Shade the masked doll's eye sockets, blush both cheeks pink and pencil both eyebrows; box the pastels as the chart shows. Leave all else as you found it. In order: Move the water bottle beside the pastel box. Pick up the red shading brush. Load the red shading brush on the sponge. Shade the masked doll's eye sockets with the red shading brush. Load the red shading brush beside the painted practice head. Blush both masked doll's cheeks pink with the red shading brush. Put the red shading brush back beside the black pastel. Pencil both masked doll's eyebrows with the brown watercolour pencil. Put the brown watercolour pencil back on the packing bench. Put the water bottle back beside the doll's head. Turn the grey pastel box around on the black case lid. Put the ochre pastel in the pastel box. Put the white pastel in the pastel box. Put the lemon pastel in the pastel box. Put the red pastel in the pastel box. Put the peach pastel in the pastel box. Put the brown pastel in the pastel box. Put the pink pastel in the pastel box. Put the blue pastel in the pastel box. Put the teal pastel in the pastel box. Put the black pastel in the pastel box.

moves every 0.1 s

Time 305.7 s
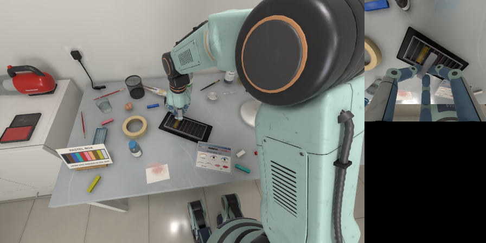C556 R496632352500600500592500460014t500483646i512509644m489509645e531521289 E490556

hold
hold
hold
R497503501496499498500
R493506504492499496500
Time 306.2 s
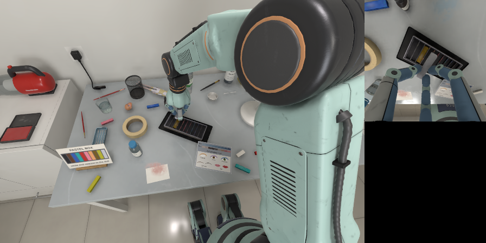C556 R495633352501600498592499461014t500483646i512509644m489509645e530522291 E490556

R488510507487498495500
R486512508483498493500
R484514508481497492500
R483515509481497492500
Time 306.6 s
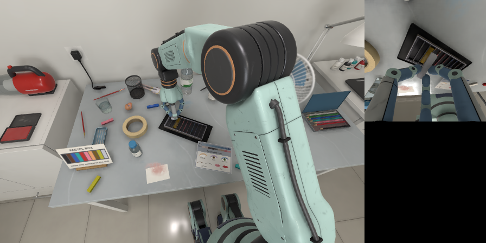C556 R490637355511596475592481466014t500483646i512509644m489509645e521538303 E490556

R487514507484498494500
R491512505487498495500
R495511503492499497500
R497512501m502495498
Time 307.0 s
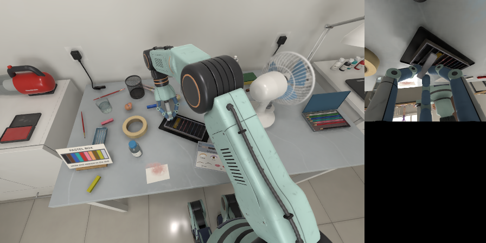C556 R486643357519588457591468474014t500483646i512509644m489509645e514556313 E490556

R499511500
R499509500
R497506502m503496498
R496503502500500501500
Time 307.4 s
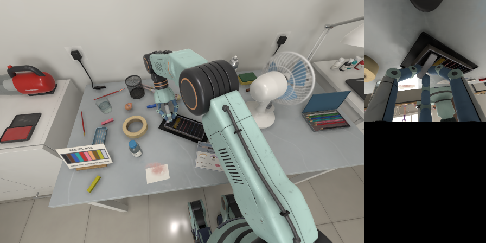C556 R485646357519588457591468474014t500483646i512508644m489508644e513559314 E490556

R498500501502501503500
R500498501504503507500
R502499500505504511500
R503501499507505513500
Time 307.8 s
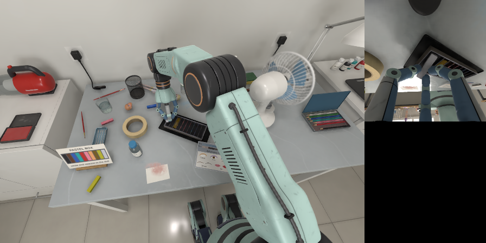C556 R485647358509592461593478469014t500483646i512509644m489508644e516554313 E490556

R504504499510506513500
R505505499511505512500
R504503499507503507500
R502501500503501502500
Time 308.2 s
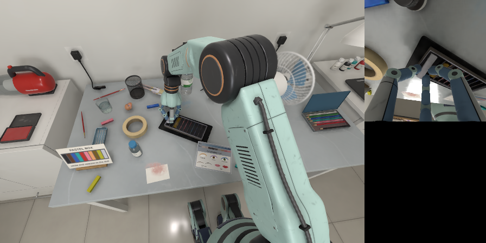C556 R486648358492596473592497461014t500483646i511509644m489508644e523543308 E490556

hold
hold
Rt500505498i498497499m502497499
Rt500502500i499499500m501499500
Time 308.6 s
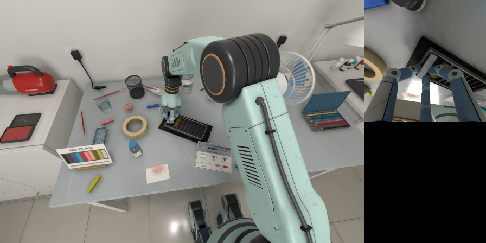C556 R486648357491596474592498461014t500483646i511509644m489508645e523542308 E490556

Rt500499500i501501500m499501500
Rt500497500i503502500m497501500
Rt500497500m497501500
Rt500498500i503501500m497501500
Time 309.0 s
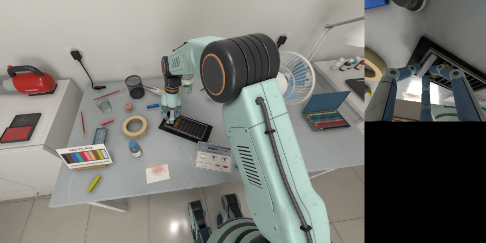C556 R486648357491596474592498461020t500480647i513510644m487509645e523542308 E490556

Rt500498500i503500501m497501501
Ri504500501m496501501
Ri504501502
Rm497501501
hold
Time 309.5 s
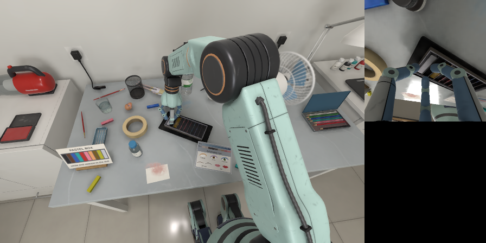C556 R486648357491596474592498461027t500478647i518511646m482511646e523542308 E490556

hold
R501490497500499500500t500498500i503501500m497501500
R502481490501497501500
R507484472502490502500
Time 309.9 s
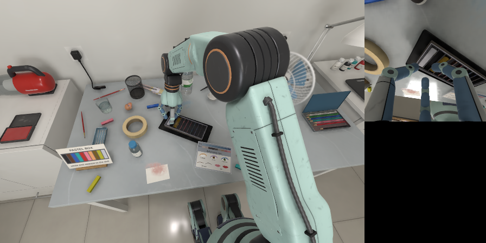C556 R486644354491596475594499465032t500476647i521512646m480512646e524539305 E490556

R512492455502484504500
R514497444503480505500
R515498442503479505500
R515498440503478504500
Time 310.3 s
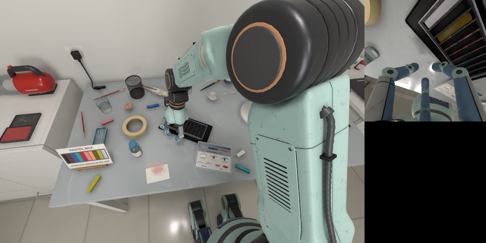C556 R493642330492597477600507494033t500476647i521512647m479512646e529524292 E490556

R514498442503479504500
R508498445503477504500
R502498450503474505500
R495498463503470505500
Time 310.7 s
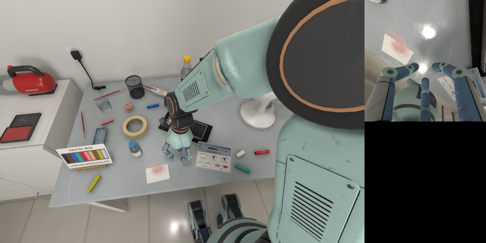C556 R495642308493598480594513531033t500476647i521512647m479512646e533514278 E490556

R490498475504468505500
R486498482504467505500
R484497483504467505500
R482498484504467505500
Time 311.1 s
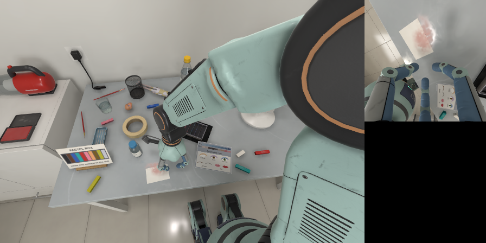C556 R489641300495599485567515573033t500476647i521512647m479512646e533512273 E490556

R482498484503467505500
R481498484503466504500
R481498484504467504500
R480498484504466504500
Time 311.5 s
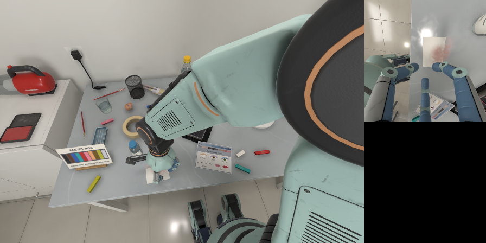C556 R481640293497599489521512597033t500476647i521512647m479512646e530511270 E490556

R480498484503466504500
R479498485503466503500
R479498486503467502500
R478498488503467502500
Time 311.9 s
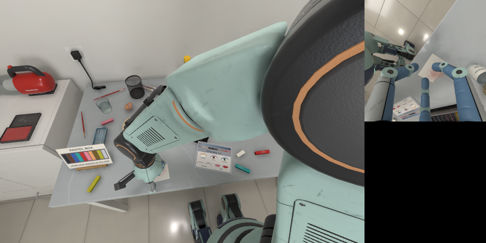C556 R471639286498600493470507595033t500476647i521512647m479512646e526512269 E490556

R475498491503467502500
R463498495503471502500
R448498499502476501500
R440499503502479500500
